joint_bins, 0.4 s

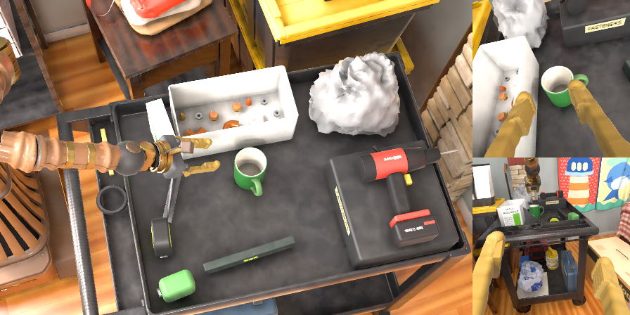R joints 139 58 17 139 64 -34 35, 337 -95 984, 19 98 -7, 92 -20 -32, 100. L joints 127 -10 -59 111 -10 -7 -105, 363 641 985, -2 84 -54, 100 2 -1, 40. Torso joints 297. Camera 959 453 2438, -36 16 -92, 32 95 4

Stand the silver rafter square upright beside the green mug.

128 128 128 128 128 128 128 255 113 131 125 105 157 70 142 103 128
